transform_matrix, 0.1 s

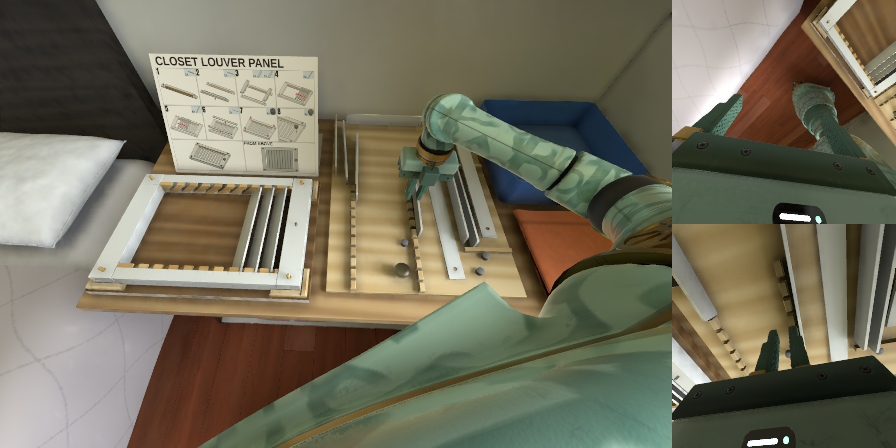R 415 -401 875, 3 5 -100, -52 -85 -6, 15. L 392 413 1247, 0 0 -100, 0 -100 0, 110. Base. Head -28 56. Camera 118 -33 1393, 49 -26 -83, -47 -88 0
right matrix: 0.852 -0.524 0.027 0.415 -0.524 -0.850 0.048 -0.401 -0.003 -0.055 -0.998 0.875; gripper: 0.015
left matrix: 1.000 0.000 -0.002 0.392 0.000 -1.000 0.001 0.413 -0.002 -0.001 -1.000 1.247; gripper: 0.110
base: 0.000 0.000 0.000
head: -0.488 0.979

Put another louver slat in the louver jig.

right matrix: 0.851 -0.525 0.000 0.410 -0.525 -0.851 0.000 -0.424 0.000 0.000 -1.000 0.863
left matrix: 1.000 0.000 -0.002 0.392 0.000 -1.000 0.002 0.413 -0.002 -0.002 -1.000 1.248
